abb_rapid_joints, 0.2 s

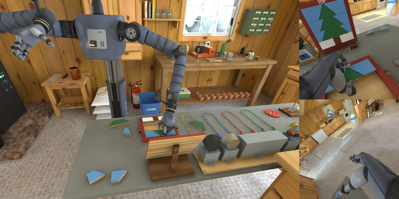R joints 98 41 -82 130 -135 86 -21, 530 -55 1310, 53 67 -52, 71 -69 -17, 96, tips 15 -12 123, 21 106 124, 4 106 125, -13 107 122, -28 104 102. L joints -5 72 -42 86 -52 1 156, 412 448 828, 11 -40 -91, -97 -26 -1, 35, tips 15 -13 110, 15 -81 111, 6 -44 64, -10 -42 57, -22 -41 52. Torso joints 841. Base. Camera 1040 458 1428, -85 -10 -51, -13 99 2
T_ROB_R: MoveAbsJ [97.8,41.0,-82.1,130.4,-135.4,86.4,-21.1], vmax, fine, tool0;
T_ROB_R: g_MoveTo 96.0;
T_ROB_R: Set_thumb [14.9,-12.1,123.1];
T_ROB_R: Set_index [21.1,105.6,124.2];
T_ROB_R: Set_middle [3.9,106.3,125.3];
T_ROB_R: Set_ring [-12.5,106.7,121.6];
T_ROB_R: Set_little [-28.2,104.3,102.2];
T_ROB_L: MoveAbsJ [-5.1,72.3,-41.8,86.3,-51.9,1.3,155.7], vmax, fine, tool0;
T_ROB_L: g_MoveTo 34.7;
T_ROB_L: Set_thumb [15.3,-12.7,110.5];
T_ROB_L: Set_index [15.1,-80.9,110.8];
T_ROB_L: Set_middle [6.2,-44.0,64.0];
T_ROB_L: Set_ring [-10.4,-42.1,57.2];
T_ROB_L: Set_little [-22.2,-41.3,52.1];
Set_torso [840.8];
Set_base [0.0,0.0,0.0];

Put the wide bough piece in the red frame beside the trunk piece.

T_ROB_R: MoveAbsJ [97.8,41.0,-82.1,130.4,-135.3,86.4,-21.1], vmax, fine, tool0;
T_ROB_R: Set_thumb [14.9,-12.0,123.1];
T_ROB_L: MoveAbsJ [-7.8,73.9,-36.2,88.3,-46.2,10.1,143.2], vmax, fine, tool0;
T_ROB_L: g_MoveTo 34.0;
T_ROB_L: Set_thumb [15.2,-12.5,110.8];
T_ROB_L: Set_index [15.1,-80.9,111.1];
T_ROB_L: Set_middle [6.2,-42.5,71.2];
T_ROB_L: Set_ring [-10.5,-40.6,62.1];
T_ROB_L: Set_little [-21.2,-39.8,56.0];
Set_base [-0.1,0.0,0.0];
